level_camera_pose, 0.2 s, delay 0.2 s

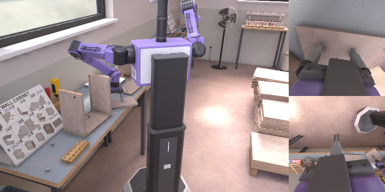R 389 492 2041, 0 100 1, -18 1 -98, 0. L -206 833 1710, 0 100 0, 93 0 36, 89. Base. Camera 1663, 0 42 91, 100 -1 0
R597623760500600501482501402000 L449708678500600500593500536089 B500500500

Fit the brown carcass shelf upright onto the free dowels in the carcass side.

R597623761501600501482501402000 L459710668500600501594499534089
